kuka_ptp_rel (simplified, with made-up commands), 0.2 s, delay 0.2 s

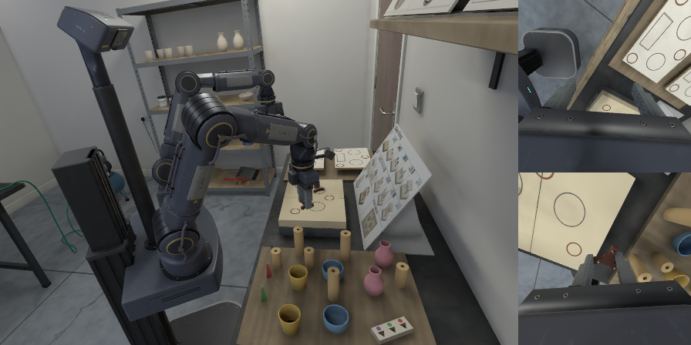R joints -3 23 11 97 -26 67 24, 456 -180 142, 0 0 -100, 1 -100 0, 34. L joints -8 26 -9 68 -10 85 -92, 522 260 236, 0 -10 -99, 100 -5 0, 90. Torso joints 512. Base. Camera 130 -880 644, 23 86 -45, 94 -32 -12

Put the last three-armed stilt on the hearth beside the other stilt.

R: PTP_REL {A1 -1.68, A2 5.99, A3 -0.59, A4 -4.88, A5 -0.76, A6 -0.73, A7 2.03}
R: GRIP(24.3)
L: PTP_REL {A1 -0.03, A2 -0.08, A3 0.00, A4 0.10, A5 -0.02, A6 -0.04, A7 0.03}
